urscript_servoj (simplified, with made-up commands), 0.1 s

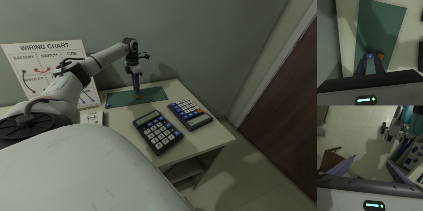R joints 12 128 16 99 -46 108 -163, 300 -410 325, 0 0 -100, 0 100 0, 128. L joints 70 74 -58 63 -101 99 -23, 433 623 41, 0 0 -100, -16 -99 0, 24. Torso joints 256. Base. Head 49 40. Camera 126 64 435, 51 57 -64, 75 -66 0
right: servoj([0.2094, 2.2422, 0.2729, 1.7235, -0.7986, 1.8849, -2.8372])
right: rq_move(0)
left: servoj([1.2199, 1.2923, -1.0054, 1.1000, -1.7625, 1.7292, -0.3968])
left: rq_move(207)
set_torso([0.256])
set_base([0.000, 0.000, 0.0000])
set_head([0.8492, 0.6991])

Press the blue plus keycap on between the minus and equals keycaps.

left: servoj([1.2246, 1.3210, -0.9946, 1.2211, -1.7370, 1.7665, -0.3989])
left: rq_move(255)
set_base([0.000, 0.000, -0.0003])
